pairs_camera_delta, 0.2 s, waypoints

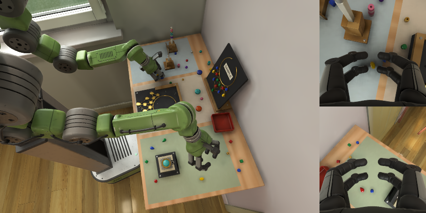R 187 203 654, 50 69 53, -66 69 -29, 22, tips 18 -19 131, 18 19 130, -18 19 130, -18 -19 130. L -2 -190 984, 48 25 84, 35 82 -44, 19, tips 18 17 131, 18 -18 131, -18 -18 131, -18 18 131. Base. Camera 804, -8 -45 -89

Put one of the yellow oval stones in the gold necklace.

R: position x=+0 y=+0 z=+0 grip=+1 thumb thumb_x=+0 thumb_y=+0 thumb_z=+0 index index_x=+0 index_y=+0 index_z=+0 middle middle_x=+0 middle_y=+0 middle_z=+0 ring ring_x=+0 ring_y=+0 ring_z=+0 | L: position x=+1 y=+3 z=+6 rotation rx=+0.0 ry=+0.1 rz=+0.0 thumb thumb_x=+0 thumb_y=+0 thumb_z=+0 index index_x=+0 index_y=+0 index_z=+0 middle middle_x=+0 middle_y=-1 middle_z=+0 ring ring_x=+0 ring_y=+0 ring_z=+0 | base forward=+0 left=+0 turn_left=+0.0
